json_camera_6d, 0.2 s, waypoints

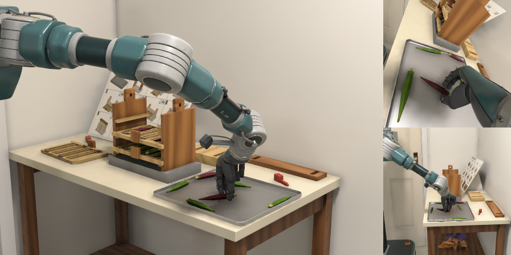R 92 169 1520, 0 97 25, -28 -24 93, 21, tips 15 29 125, 24 65 125, 6 65 125, -10 40 66, -22 39 59. Base. Camera 1342, 0 -97 -25
{"arm": {"position": [0.092, 0.169, 1.520], "rotation": [-0.959, 0.071, -0.274, -0.283, -0.241, 0.928], "gripper": 0.021, "thumb": [0.015, 0.029, 0.125], "index": [0.024, 0.065, 0.125], "middle": [0.006, 0.065, 0.125], "ring": [-0.010, 0.040, 0.066], "little": [-0.022, 0.039, 0.059]}, "base": [0.000, 0.000, 0.000]}

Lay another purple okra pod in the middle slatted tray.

{"arm": {"position": [0.091, 0.173, 1.521], "rotation": [-0.959, 0.074, -0.273, -0.282, -0.242, 0.928], "gripper": 0.021, "thumb": [0.015, 0.029, 0.125], "index": [0.024, 0.065, 0.125], "middle": [0.006, 0.064, 0.125], "ring": [-0.010, 0.040, 0.066], "little": [-0.021, 0.039, 0.059]}, "base": [0.000, 0.000, 0.000]}
